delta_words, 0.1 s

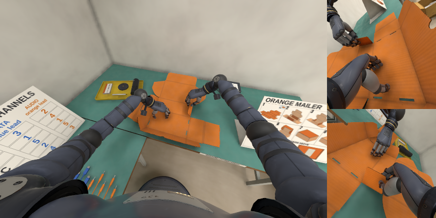R 190 559 474, -3 100 -5, -99 -2 15, 0, tips 16 49 118, 20 61 124, 5 58 123, -12 60 122, -28 62 109. L -19 614 418, -1 100 1, -100 -1 -5, 61, tips 15 -9 124, 21 -86 125, 4 -85 125, -12 -84 122, -28 -86 109. Base. Head 5 52. Camera 631, 0 78 62, 100 0 0

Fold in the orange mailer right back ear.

R down 9 near 2 tipnear 1 ccw 1 tipright 1t503515493i500480493m500495499r500498500l500498500 L left 3 down 10 near 1 tipnear 1 tipleft 2 open 2t500499500i500502500m499495501r500501500l500500500 B500500500
